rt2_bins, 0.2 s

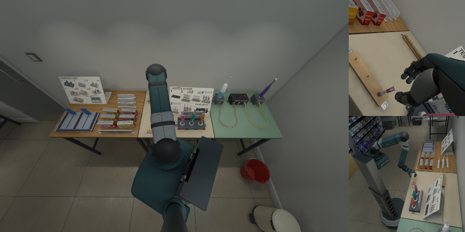R 275 -282 144, -5 -5 -100, 65 -76 0, 31, tips 15 24 124, 24 70 125, 6 70 125. Base. Head -64 57. Camera -30 111 1055, 24 -48 -84, -90 -44 0

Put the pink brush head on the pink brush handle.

0 128 128 124 129 129 126 173 128 128 128 128 128 128 128 128 128 128 128 128 128 128
